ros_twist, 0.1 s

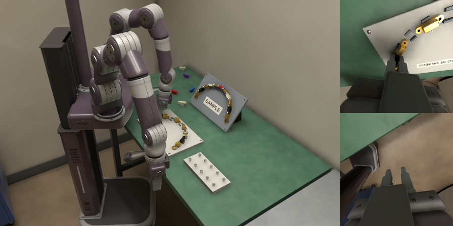R 249 -481 952, 0 0 -100, 22 -97 0, 26. L 263 26 885, -20 0 -98, 3 -100 0, 10. Base. Camera 267 -1169 1753, 4 81 -59, 100 -4 1

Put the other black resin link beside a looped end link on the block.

right_twist: {linear: {x: 0.000, y: 0.000, z: 0.000}, angular: {x: 0.00, y: 0.00, z: 0.00}}
right_gripper: {position: 0.026}
left_twist: {linear: {x: -0.001, y: 0.001, z: -0.003}, angular: {x: 0.00, y: 0.00, z: 0.00}}
left_gripper: {position: 0.026}
cmd_vel: {linear: {x: 0.000, y: 0.000}, angular: {z: 0.00}}
